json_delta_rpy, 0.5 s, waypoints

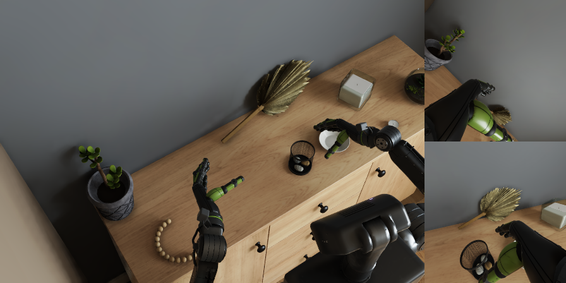R 480 -339 924, 29 69 -67, 92 -39 0, 96, tips 15 -12 123, 21 105 124, 4 106 125, -13 106 122, -28 104 102. L 440 81 1163, 37 -93 3, -91 -36 18, 96, tips 15 12 123, 21 -106 124, 4 -106 125, -13 -107 122, -28 -104 102. Camera -197 469 2373, 50 -28 -82, -53 -85 -3

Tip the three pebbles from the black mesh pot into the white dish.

{"right": {"position": {"x": 23.7, "y": 62.3, "z": -60.3}, "thumb": {"thumb_x": 0.0, "thumb_y": 2.0, "thumb_z": 0.0}, "index": {"index_x": 0.0, "index_y": -1.0, "index_z": 0.0}, "middle": {"middle_x": 0.0, "middle_y": -2.3, "middle_z": 0.0}, "ring": {"ring_x": 0.0, "ring_y": -1.6, "ring_z": 0.0}, "little": {"little_x": 0.0, "little_y": -0.8, "little_z": 0.9}}, "left": {"position": {"x": 0.1, "y": 0.2, "z": -0.1}, "rotation": {"roll": 0.0, "pitch": -0.1, "yaw": 0.0}}}
